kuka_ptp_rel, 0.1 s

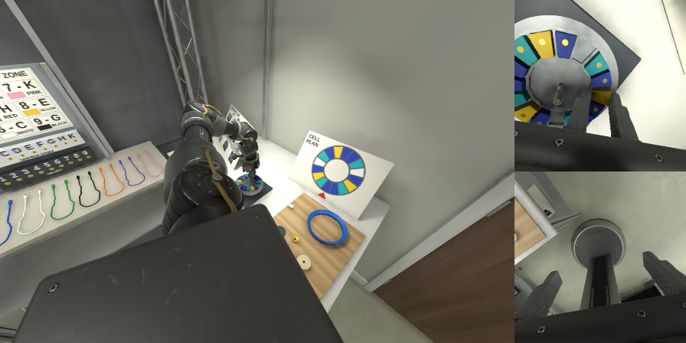R joints 116 11 -89 143 -72 20 -134, 303 -89 332, 0 0 -100, 0 -100 0, 110. L joints 62 87 -95 77 -48 0 35, 339 746 77, 15 13 -98, 72 67 20, 24. Torso joints 856. Base. Head 67 41. Camera 82 77 720, 29 69 -66, 92 -39 0

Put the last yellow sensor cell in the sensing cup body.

R: PTP_REL {A1 0.06, A2 -0.04, A3 0.06, A4 0.13, A5 0.05, A6 0.01, A7 0.20}
L: PTP_REL {A1 0.94, A2 -2.14, A3 0.22, A4 -4.40, A5 -3.85, A6 2.38, A7 -2.26}
L: GRIP(17.2)
